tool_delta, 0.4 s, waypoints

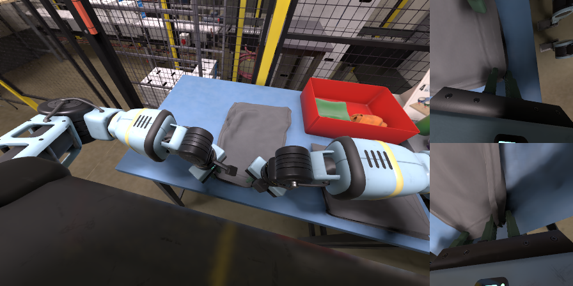R 131 486 177, -19 97 17, 72 25 -64, 20. L 2 485 212, 22 97 9, -67 22 -71, 17. Base. Head 14 54. Camera 503, 0 81 58, 100 0 0

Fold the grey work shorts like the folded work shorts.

R500497502508500500488 L500497501508500500490 B500500500
